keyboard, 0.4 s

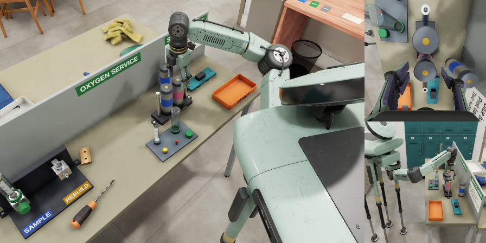R 3 795 867, 0 100 1, -71 0 70, 72. Base. Camera 961, 2 78 63, 100 -3 0

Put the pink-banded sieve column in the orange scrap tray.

> a1 f26 x40
